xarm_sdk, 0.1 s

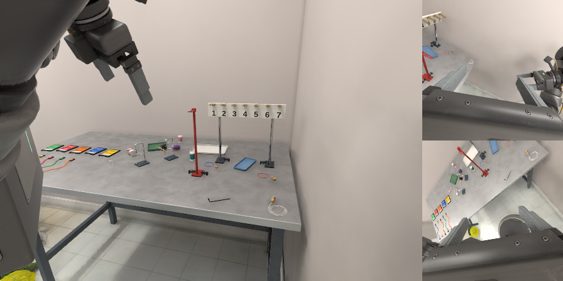R 320 -84 1237, 39 45 -81, 32 -89 -33, 110. L 372 147 1341, 56 -70 -44, -63 -71 33, 110. Base. Camera 213 -534 1267, 53 79 -32, 83 -56 -2
right.set_servo_cartesian([320.1, -84.3, 1236.7, -157.5, -29.1, 8.5])
right.set_gripper_position(850)
left.set_servo_cartesian([371.9, 146.9, 1341.4, 143.4, -56.7, -9.6])
left.set_gripper_position(850)
base.move(0.0, 0.0, 0.0)

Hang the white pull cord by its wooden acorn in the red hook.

right.set_servo_cartesian([320.3, -84.2, 1218.6, -157.5, -29.1, 8.5])
left.set_servo_cartesian([372.1, 147.0, 1323.3, 143.4, -56.7, -9.6])
base.move(-0.2, 0.0, 0.0)
